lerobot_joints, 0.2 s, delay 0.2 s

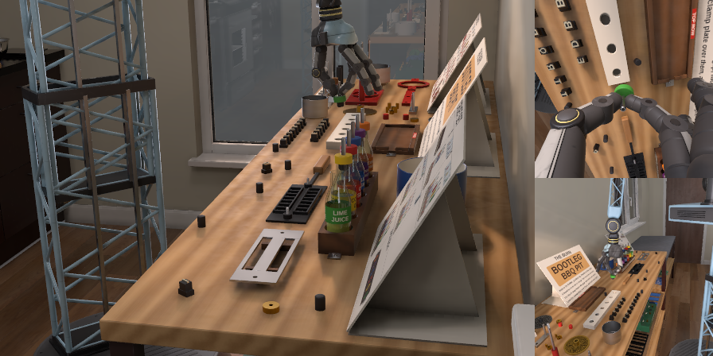R joints -67 54 -4 116 1 5 35, 329 514 160, 9 6 -99, 87 49 11, 1, tips 0 -14 175, 30 95 176, 0 10 176, -30 96 176. Torso joints 862. Base. Camera 1930 -724 546, -81 51 -30, 54 84 -3
{"j1.pos": -67.4, "j2.pos": 54.0, "j3.pos": -4.1, "j4.pos": 115.7, "j5.pos": 0.9, "j6.pos": 5.1, "j7.pos": 34.9, "grip.pos": 1, "thumb_x.pos": 0.0, "thumb_y.pos": -13.8, "thumb_z.pos": 175.2, "index_x.pos": 30.3, "index_y.pos": 95.4, "index_z.pos": 176.2, "middle_x.pos": 0.0, "middle_y.pos": 10.4, "middle_z.pos": 176.5, "ring_x.pos": -30.3, "ring_y.pos": 95.6, "ring_z.pos": 175.6, "t1.pos": 861.8, "forward.pos": 0.0, "left.pos": 0.0, "turn_left.pos": 0.0}

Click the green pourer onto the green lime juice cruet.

{"j1.pos": -56.0, "j2.pos": 49.3, "j3.pos": -3.9, "j4.pos": 120.9, "j5.pos": -2.5, "j6.pos": 4.6, "j7.pos": 29.6, "grip.pos": 0, "thumb_x.pos": 0.0, "thumb_y.pos": 15.9, "thumb_z.pos": 158.0, "index_x.pos": 30.3, "index_y.pos": 94.5, "index_z.pos": 176.6, "middle_x.pos": 0.0, "middle_y.pos": -31.5, "middle_z.pos": 149.5, "ring_x.pos": -30.3, "ring_y.pos": 94.1, "ring_z.pos": 175.9, "t1.pos": 861.8, "forward.pos": 0.0, "left.pos": 0.0, "turn_left.pos": 0.0}
